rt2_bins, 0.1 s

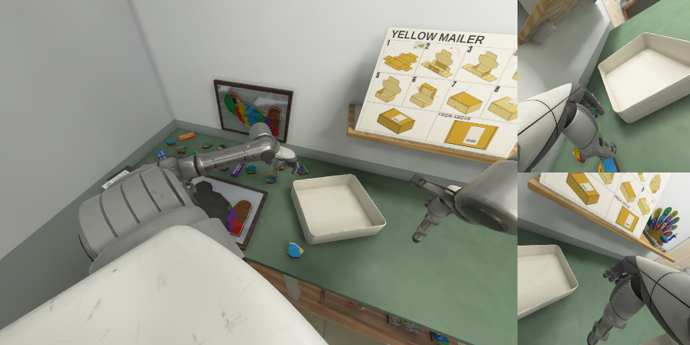R 562 -24 305, 0 0 -100, 100 0 0, 104, tips 9 -10 133, 25 112 135, 7 113 135, -11 113 131. L 548 410 117, -1 -1 -100, -90 43 1, 38, tips 12 -13 134, 16 -88 135, 7 -47 81, -11 -43 71. Base. Head 50 47. Camera 106 63 719, 44 52 -73, 77 -64 0

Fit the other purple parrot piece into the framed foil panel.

0 128 128 128 128 128 128 0 128 128 128 128 128 128 128 128 128 128 128 128 152 130 121 129 127 140 160 128 128 128 128 128 128 128 128 128 128 128 128 128 128 128 128 128
